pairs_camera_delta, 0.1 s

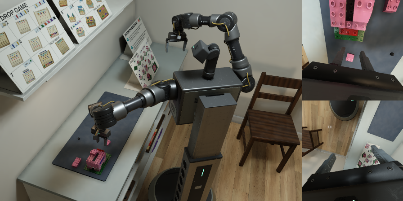R 163 -342 1886, -6 75 66, -97 10 -21, 110. L -311 263 1768, -6 76 65, -90 -32 29, 45. Base. Camera 2266, 6 -75 -66

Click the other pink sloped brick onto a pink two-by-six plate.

R: position x=+0 y=+0 z=+0 | L: position x=+14 y=-9 z=+40 rotation rx=-0.2 ry=+1.9 rz=+1.6 | base forward=+0 left=+0 turn_left=+0.0
